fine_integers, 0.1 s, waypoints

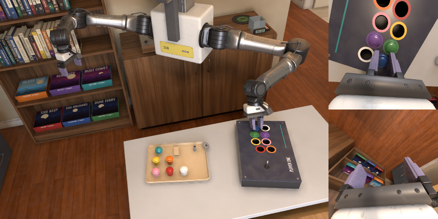R 534 -360 1090, 1 2 -100, 100 7 2, 94. L 364 548 900, 33 25 -91, 60 -80 0, 23. Base. Camera 1331 727 1860, -62 -43 -66, -49 86 -10
53370,-35987,108976,-21379,-23004,-349,9400,36374,54805,89979,-27929,-9394,-5968,2290,0,0,0

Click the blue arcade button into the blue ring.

53362,-36017,108974,-21380,-23004,-345,9400,36201,54705,88779,-28076,-9226,-5938,1204,-12,0,-10
